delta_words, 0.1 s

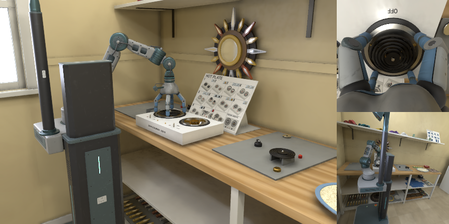R 3 415 1659, 0 100 0, 15 0 99, 142, tips 0 -81 158, 81 0 158, 0 80 158, -81 0 158. Base. Camera 505, 0 25 97, 100 2 0

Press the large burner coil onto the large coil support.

R left 1 up 10 close 1t500500500i501500500m500500500r500500500 B500500500
